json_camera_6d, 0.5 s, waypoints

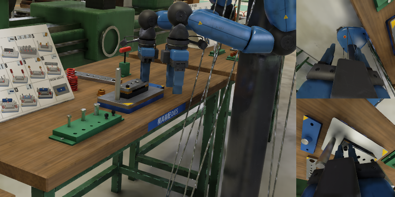R -14 -82 1713, -6 95 31, 18 31 -93, 19. L 80 -37 1370, -7 95 31, -23 -31 92, 65. Base. Camera 529, 7 -95 -30
{"right": {"position": [-0.014, -0.082, 1.713], "rotation": [0.981, 0.002, 0.194, 0.184, 0.312, -0.932], "gripper": 0.019}, "left": {"position": [0.080, -0.037, 1.370], "rotation": [-0.972, 0.009, -0.235, -0.226, -0.313, 0.922], "gripper": 0.065}, "base": [0.000, 0.000, 0.000]}

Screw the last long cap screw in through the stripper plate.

{"right": {"position": [-0.014, -0.082, 1.714], "rotation": [0.981, 0.003, 0.194, 0.183, 0.312, -0.932], "gripper": 0.000}, "left": {"position": [0.080, -0.037, 1.370], "rotation": [-0.972, 0.009, -0.235, -0.226, -0.313, 0.922], "gripper": 0.065}, "base": [0.000, 0.000, 0.000]}
